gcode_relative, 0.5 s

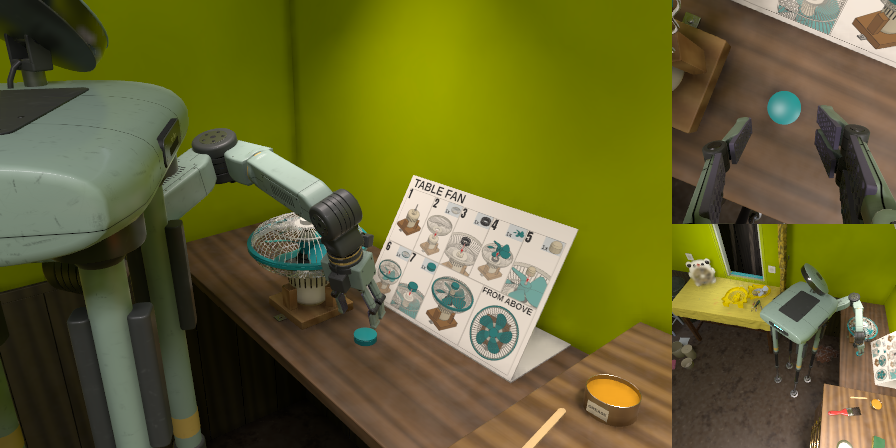R 289 -462 83, 27 -21 -94, -62 -78 0, 65. Base. Camera -662 -309 664, 92 -11 -38, -12 -99 -2

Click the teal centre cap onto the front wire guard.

G91 G1 X13.8 Y-10.8 Z-49.1 A-0.2 B0.1 C0.0 S65.5
